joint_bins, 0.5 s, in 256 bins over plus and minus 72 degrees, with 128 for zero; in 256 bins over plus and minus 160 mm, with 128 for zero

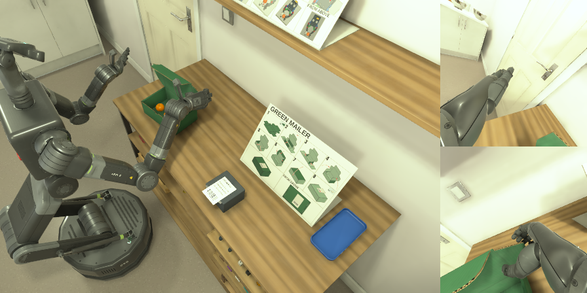R joints 45 15 -11 98 33 -68 67, 644 -124 1019, 36 79 -49, 91 -42 0, 63, tips 15 8 124, 21 85 125, 4 86 125, -12 86 122, -28 88 109. L joints 28 13 -15 125 -30 -91 109, 548 272 999, 90 -11 -41, -12 -99 0, 29, tips 55 -104 75, 26 -143 97, 5 -153 102, -18 -145 97, -40 -123 85. Torso joints 252. Base. Camera 98 -1038 1932, 38 51 -78, 80 -60 0

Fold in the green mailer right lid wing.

128 128 128 128 128 128 128 168 128 128 128 128 128 128 128 128 128 128 128 128 128 128 128 136 129 120 117 115 117 141 78 128 128 128 128 128 128 128 128 128 128 128 128 128 128 128 127 128 128 128
